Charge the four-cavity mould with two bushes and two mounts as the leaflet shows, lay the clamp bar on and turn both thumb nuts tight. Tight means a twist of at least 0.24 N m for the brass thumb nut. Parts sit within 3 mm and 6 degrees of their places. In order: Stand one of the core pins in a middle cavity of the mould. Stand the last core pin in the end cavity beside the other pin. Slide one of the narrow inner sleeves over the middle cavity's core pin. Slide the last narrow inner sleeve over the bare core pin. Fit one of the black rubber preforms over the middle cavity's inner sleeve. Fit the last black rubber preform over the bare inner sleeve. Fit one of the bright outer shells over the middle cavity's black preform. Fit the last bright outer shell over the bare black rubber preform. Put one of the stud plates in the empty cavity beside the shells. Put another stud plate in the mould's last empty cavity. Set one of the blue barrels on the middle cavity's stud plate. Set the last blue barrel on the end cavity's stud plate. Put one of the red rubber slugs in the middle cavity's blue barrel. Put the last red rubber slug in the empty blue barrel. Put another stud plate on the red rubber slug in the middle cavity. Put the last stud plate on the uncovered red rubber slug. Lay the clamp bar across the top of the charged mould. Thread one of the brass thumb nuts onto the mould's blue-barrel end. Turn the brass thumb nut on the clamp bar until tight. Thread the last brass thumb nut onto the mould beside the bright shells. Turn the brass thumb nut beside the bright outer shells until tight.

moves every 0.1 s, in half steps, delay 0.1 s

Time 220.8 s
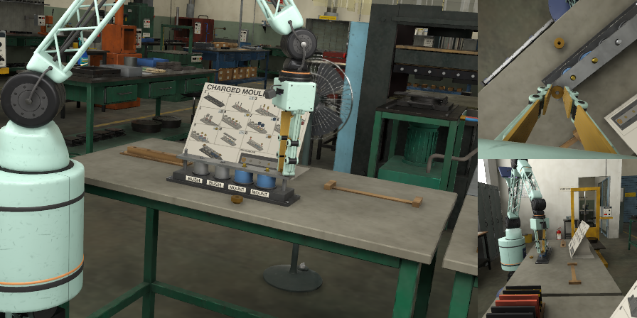C513 R539596640500600500479500598032e461422628

R500500500500584500500
R500500500500584500500
R500500500500582500500
R500500500500582500500
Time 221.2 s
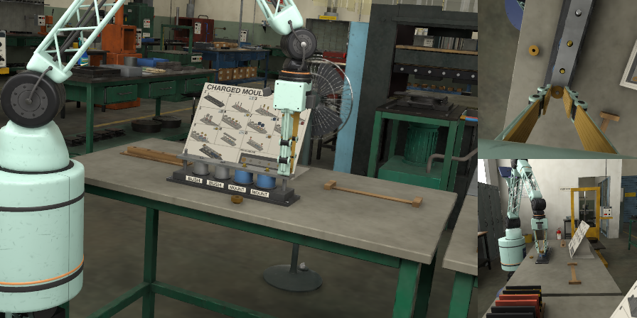C513 R539596640500600500540500591032e461422628

R500500500500582500500
R500500500500582500500
R500500500500582500500
R500500500500584500500
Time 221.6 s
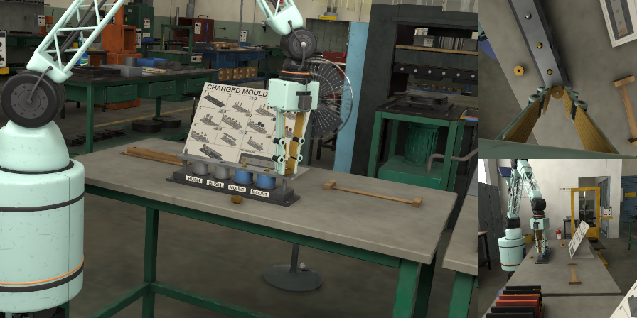C513 R539596640500600500586500552032e461422628

R500500500500582500500
R500500500500582500500
R500500500500582500500
R500500500500582500500
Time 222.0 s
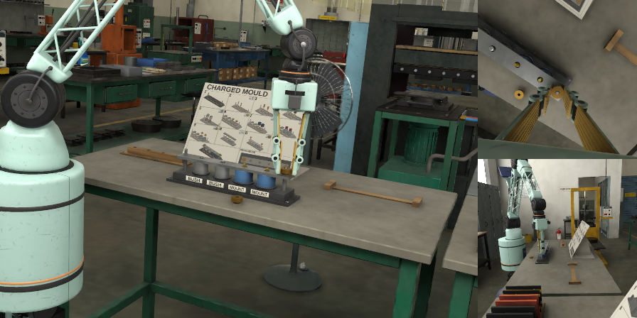C513 R539596640500600500600500492032e461422628

R500500500500582500500
R500500500500582500500
R500500500500584500500
R500500500500584500500
